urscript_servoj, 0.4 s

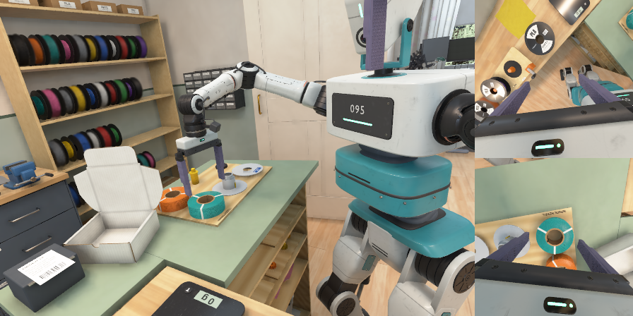R joints 120 41 -124 87 -66 79 -78, 515 -268 970, -1 0 -100, 91 41 -1, 128. L joints -5 144 41 81 -34 115 -151, 327 295 1307, 0 0 -100, 0 -100 0, 128. Torso joints 342. Base. Camera 649 545 1330, -28 -90 -33, -93 34 -12
servoj([2.0905, 0.7082, -2.1636, 1.5117, -1.1603, 1.3831, -1.3528]) # right
rq_move(0) # right
servoj([-0.0930, 2.5174, 0.7081, 1.4196, -0.5895, 2.0102, -2.6421]) # left
rq_move(0) # left
set_torso([0.342])
set_base([0.000, 0.000, 0.0000])

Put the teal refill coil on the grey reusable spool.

servoj([2.0187, 0.7193, -2.1752, 1.5030, -1.2090, 1.3132, -1.3216]) # right
servoj([-0.0934, 2.5179, 0.7081, 1.4184, -0.5892, 2.0113, -2.6424]) # left
